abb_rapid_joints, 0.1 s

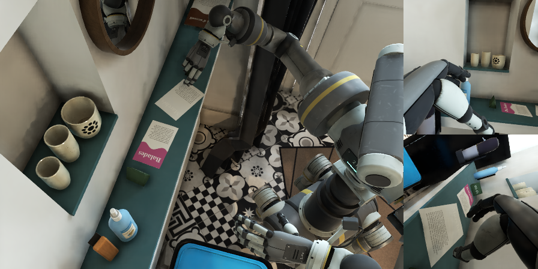R joints -36 58 82 114 106 -78 -60, 367 -519 73, 47 -18 -86, 64 74 19, 54, tips 12 6 105, 20 72 105, 5 73 105, -8 34 55, -18 33 50. L joints 77 31 -25 122 75 -72 65, 493 6 258, -3 -82 -58, -88 30 -38, 81, tips 13 10 103, 18 -89 104, 3 -89 105, -11 -90 102, -24 -88 86. Torso joints 259. Camera 696 116 954, -25 -42 -87, -86 51 0
T_ROB_R: MoveAbsJ [-36.1,57.7,82.2,113.7,105.7,-78.1,-60.3], vmax, fine, tool0;
T_ROB_R: g_MoveTo 53.6;
T_ROB_R: Set_thumb [12.4,6.4,104.5];
T_ROB_R: Set_index [19.8,72.0,105.4];
T_ROB_R: Set_middle [5.3,73.2,105.2];
T_ROB_R: Set_ring [-7.9,34.1,55.1];
T_ROB_R: Set_little [-17.9,32.6,50.2];
T_ROB_L: MoveAbsJ [77.5,30.9,-25.0,121.6,74.9,-72.0,64.6], vmax, fine, tool0;
T_ROB_L: g_MoveTo 80.6;
T_ROB_L: Set_thumb [12.6,10.3,103.3];
T_ROB_L: Set_index [17.8,-89.0,104.3];
T_ROB_L: Set_middle [3.3,-89.5,105.3];
T_ROB_L: Set_ring [-10.6,-90.1,102.1];
T_ROB_L: Set_little [-23.6,-87.9,85.7];
Set_torso [259.2];

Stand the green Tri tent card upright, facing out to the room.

T_ROB_R: MoveAbsJ [-33.0,60.1,73.4,113.9,107.7,-66.7,-59.4], vmax, fine, tool0;
T_ROB_R: g_MoveTo 54.1;
T_ROB_R: Set_thumb [12.4,8.1,104.5];
T_ROB_R: Set_index [19.8,71.9,105.4];
T_ROB_R: Set_middle [5.3,70.1,105.2];
T_ROB_R: Set_little [-17.4,32.5,49.8];
T_ROB_L: MoveAbsJ [77.7,30.8,-24.9,121.6,75.0,-72.1,64.7], vmax, fine, tool0;
Set_torso [258.4];
